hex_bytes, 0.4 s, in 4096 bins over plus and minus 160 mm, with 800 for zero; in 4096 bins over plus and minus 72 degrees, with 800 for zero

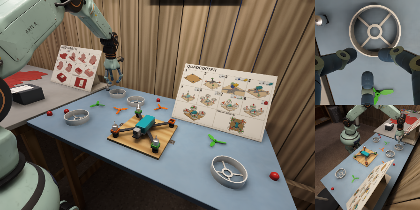R -264 294 903, -3 98 20, 48 19 -86, 34, tips 0 -25 147, 22 13 146, -22 13 147. Base. Camera 406, 3 45 90, 100 -7 0

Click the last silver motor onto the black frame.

7563FF9AA860812836C1F800800800800800800800800800800800800
